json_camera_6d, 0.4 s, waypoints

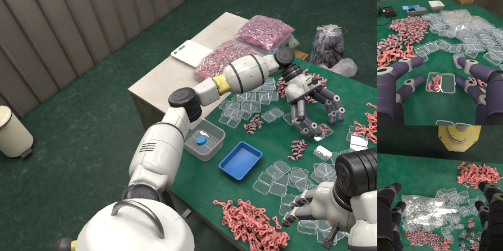R 386 299 883, 14 63 77, -79 -40 47, 202, tips 29 -117 235, 29 116 235, -29 116 235, -29 -116 235. L 576 -2 1383, 50 86 -10, -85 47 -23, 91, tips 29 59 235, 29 -58 235, -29 -58 235, -29 58 235. Camera 1197, -14 -63 -77
{"right": {"position": [0.386, 0.299, 0.883], "rotation": [-0.599, 0.671, -0.437, -0.788, -0.398, 0.470], "gripper": 0.202, "thumb": [0.029, -0.117, 0.235], "index": [0.029, 0.116, 0.235], "middle": [-0.029, 0.116, 0.235], "ring": [-0.029, -0.116, 0.235]}, "left": {"position": [0.576, -0.002, 1.383], "rotation": [0.151, -0.199, -0.968, -0.853, 0.470, -0.229], "gripper": 0.091, "thumb": [0.029, 0.059, 0.235], "index": [0.029, -0.058, 0.235], "middle": [-0.029, -0.058, 0.235], "ring": [-0.029, 0.058, 0.235]}}

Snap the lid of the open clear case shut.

{"right": {"position": [0.386, 0.299, 0.883], "rotation": [-0.599, 0.670, -0.438, -0.788, -0.397, 0.471], "gripper": 0.202, "thumb": [0.029, -0.117, 0.235], "index": [0.029, 0.116, 0.235], "middle": [-0.029, 0.116, 0.235], "ring": [-0.029, -0.116, 0.235]}, "left": {"position": [0.573, 0.000, 1.383], "rotation": [0.149, -0.203, -0.968, -0.854, 0.468, -0.229], "gripper": 0.098, "thumb": [0.029, 0.062, 0.235], "index": [0.029, -0.062, 0.235], "middle": [-0.029, -0.063, 0.235], "ring": [-0.029, 0.062, 0.235]}}
